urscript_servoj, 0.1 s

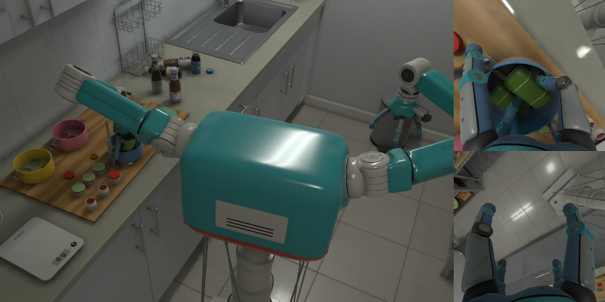R joints 81 88 -56 120 111 -100 -37, 361 -344 300, 0 -1 -100, 0 100 -1, 126, tips 0 -73 123, 72 0 123, 0 72 123, -72 0 123. L joints 17 113 -56 107 -61 50 -104, 258 566 67, -2 -17 -99, -11 -98 17, 36, tips 0 24 124, 88 0 115, 0 -25 124, -92 0 113. Torso joints 522. Base. Camera -867 -150 1167, 72 21 -66, 30 -95 2
servoj([1.4123, 1.5364, -0.9824, 2.0873, 1.9333, -1.7380, -0.6453]) # right
rq_move(0) # right
set_thumb([0.000, -0.073, 0.123]) # right
set_index([0.072, 0.000, 0.123]) # right
set_middle([0.000, 0.072, 0.123]) # right
set_ring([-0.072, 0.000, 0.123]) # right
servoj([0.2986, 1.9763, -0.9836, 1.8685, -1.0729, 0.8660, -1.8101]) # left
rq_move(182) # left
set_thumb([0.000, 0.024, 0.124]) # left
set_index([0.088, 0.000, 0.115]) # left
set_middle([0.000, -0.025, 0.124]) # left
set_ring([-0.092, 0.000, 0.113]) # left
set_torso([0.522])
set_base([0.000, 0.000, 0.0000])

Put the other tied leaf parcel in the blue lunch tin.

servoj([0.2965, 1.9669, -0.9840, 1.8642, -1.0809, 0.8625, -1.8041]) # left
rq_move(212) # left
set_thumb([0.000, 0.020, 0.123]) # left
set_index([0.087, 0.000, 0.116]) # left
set_middle([0.000, -0.019, 0.122]) # left
set_ring([-0.092, 0.000, 0.112]) # left
set_base([0.000, 0.000, -0.0001])
